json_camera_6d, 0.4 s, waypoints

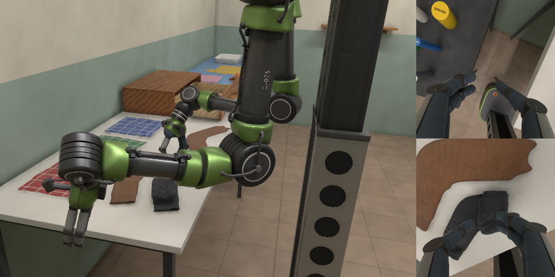R -132 73 1320, -10 95 31, 71 -15 69, 38, tips 0 -28 146, 12 27 147, -12 27 147. L -285 211 778, -24 90 35, -3 -37 93, 34, tips 0 26 145, 12 -25 147, -12 -25 147. Base. Camera 642, 3 -93 -37
{"right": {"position": [-0.132, 0.073, 1.320], "rotation": [-0.694, -0.286, 0.661, 0.714, -0.146, 0.685], "gripper": 0.038, "thumb": [0.000, -0.028, 0.146], "index": [0.012, 0.027, 0.147], "middle": [-0.012, 0.027, 0.147]}, "left": {"position": [-0.285, 0.211, 0.778], "rotation": [-0.971, -0.212, -0.115, -0.029, -0.369, 0.929], "gripper": 0.034, "thumb": [0.000, 0.026, 0.145], "index": [0.012, -0.025, 0.147], "middle": [-0.012, -0.025, 0.147]}, "base": [0.000, 0.000, 0.000]}

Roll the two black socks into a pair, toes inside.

{"right": {"position": [-0.124, 0.066, 1.325], "rotation": [-0.694, -0.284, 0.662, 0.708, -0.099, 0.699], "gripper": 0.039, "thumb": [0.000, -0.029, 0.146], "index": [0.012, 0.028, 0.147], "middle": [-0.012, 0.027, 0.147]}, "left": {"position": [-0.285, 0.211, 0.778], "rotation": [-0.971, -0.212, -0.115, -0.029, -0.370, 0.929], "gripper": 0.034, "thumb": [0.000, 0.026, 0.145], "index": [0.012, -0.025, 0.147], "middle": [-0.012, -0.025, 0.147]}, "base": [0.000, 0.000, 0.000]}
